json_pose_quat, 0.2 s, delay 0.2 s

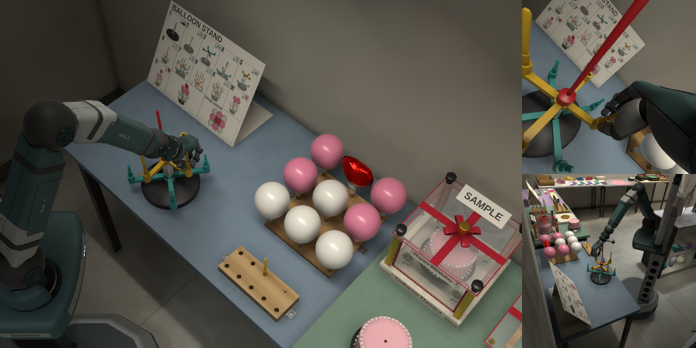R 382 411 179, 0 -3 -100, 62 78 -2, 11, tips 15 33 124, 22 59 125, 4 59 125. Base. Camera 574 -632 1597, 1 58 -82, 100 -1 1
{"arm": {"position": [0.382, 0.411, 0.179], "rotation": [0.003, 0.330, 0.944, -0.012], "gripper": 0.011, "thumb": [0.015, 0.033, 0.124], "index": [0.022, 0.059, 0.125], "middle": [0.004, 0.059, 0.125]}, "base": [0.000, 0.000, 0.000]}

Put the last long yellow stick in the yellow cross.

{"arm": {"position": [0.382, 0.411, 0.231], "gripper": 0.023, "thumb": [0.015, 0.028, 0.125], "index": [0.021, 0.066, 0.126], "middle": [0.004, 0.066, 0.126]}}
